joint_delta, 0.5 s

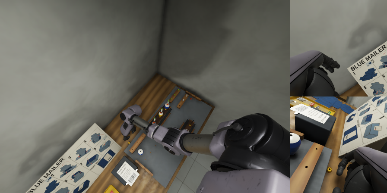R joints 16 0 58 34 -77 -82, 413 -181 42, -19 -5 -98, 23 97 -9, 13, tips 16 27 109, 23 66 110, 5 44 74, -11 40 66, -27 38 60. L joints 3 26 131 21 -94 17, 450 340 395, 0 0 -100, -100 0 0, 96, tips 15 12 123, 26 -105 124, 5 -106 125, -16 -106 122, -40 -102 103. Torso joints 751. Base. Head -54 60. Camera 199 -54 987, 29 -40 -87, -81 -58 0

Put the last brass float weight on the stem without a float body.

R503472456504514417500t500500500i500500500m500500499r500500500l500500500 Lt500500500i500500500m500500500
